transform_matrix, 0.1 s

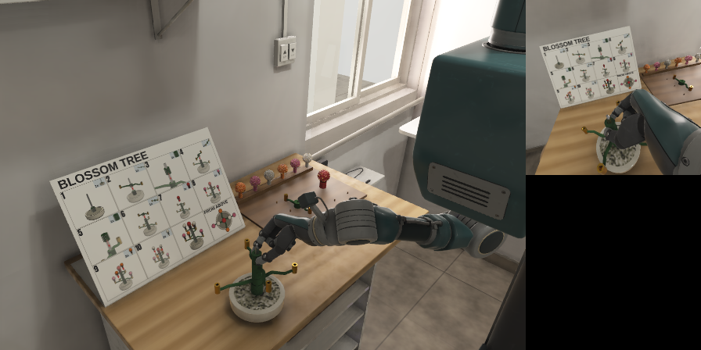R 356 176 147, 34 64 -69, 89 -46 0, 8, tips 15 30 124, 16 61 126, 7 44 66, -10 41 59, -22 40 54. Camera -97 619 703, 61 -61 -50, -70 -71 1
matrix: 0.320 0.885 0.337 0.356 0.616 -0.465 0.636 0.176 0.720 0.004 -0.694 0.147; gripper: 0.008; thumb: 0.015 0.030 0.124; index: 0.016 0.061 0.126; middle: 0.007 0.044 0.066; ring: -0.010 0.041 0.059; little: -0.022 0.040 0.054

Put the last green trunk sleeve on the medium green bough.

matrix: 0.319 0.886 0.337 0.356 0.617 -0.464 0.636 0.176 0.720 0.005 -0.694 0.144; gripper: 0.000; thumb: 0.016 0.036 0.123; index: 0.016 0.054 0.124; ring: -0.010 0.042 0.059; little: -0.021 0.040 0.054
